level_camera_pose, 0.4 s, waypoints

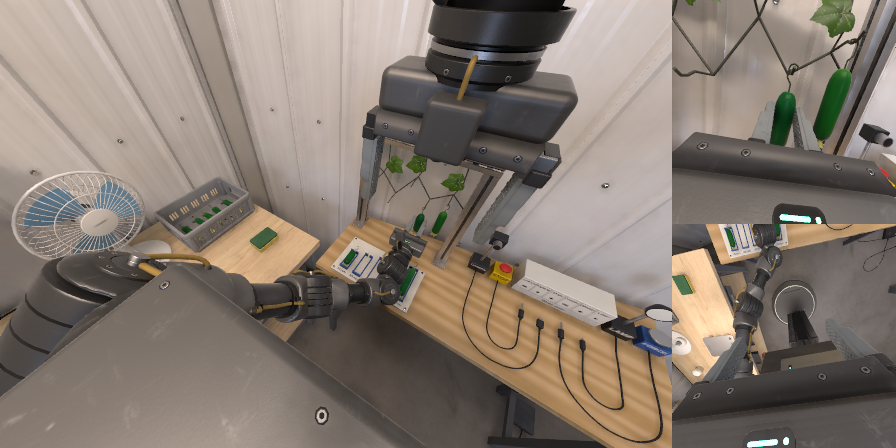R 90 161 172, 0 100 0, 85 0 -52, 110. L 291 573 536, 55 -21 81, 83 0 -56, 26. Base. Camera 782, 0 74 68, 100 0 0
R523540293500600500585500448110 L573643384555479581583500444026 B500500500

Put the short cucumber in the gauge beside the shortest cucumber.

R522540293 L568641378556495583583500444018 B500500501
